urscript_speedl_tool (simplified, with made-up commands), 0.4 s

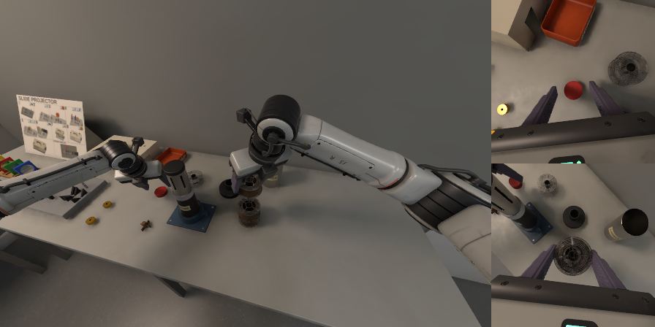R 9 362 324, -17 93 33, 90 0 44, 77. L -354 502 439, -9 91 40, 98 0 21, 74. Base. Head 7 41. Camera 554, 0 66 75, 100 0 0

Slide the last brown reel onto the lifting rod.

right: speedl(in_tool([-0.019, 0.001, 0.041, 0.00, 0.00, 0.00]), a=5)
right: rq_move(109)
left: speedl(in_tool([0.000, 0.000, 0.000, 0.00, 0.00, 0.00]), a=5)
left: rq_move(108)
set_base([0.000, 0.000, 0.000])
set_head([0.00, 0.00])
